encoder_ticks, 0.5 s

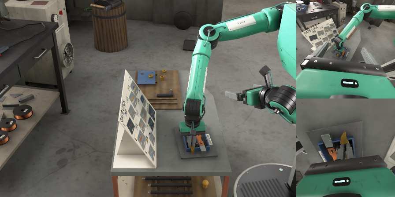R joints 83 -2 -122 65 -83 58 -18, 606 71 30, -1 1 -100, 100 -7 -1, 7. L joints 23 57 4 118 117 -74 141, 498 285 449, 25 -89 -37, -97 -26 -4, 110. Torso joints 733. Base. Camera 996 1310 1152, -13 -82 -56, -99 16 -1
2989,2026,666,2793,1105,2706,1838,7,2306,2702,2094,3392,3383,1205,3652,110,733,0,0,2048

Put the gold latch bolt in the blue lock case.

2984,2025,665,2788,1104,2703,1834,0,2307,2702,2093,3391,3382,1204,3652,110,733,0,0,2048
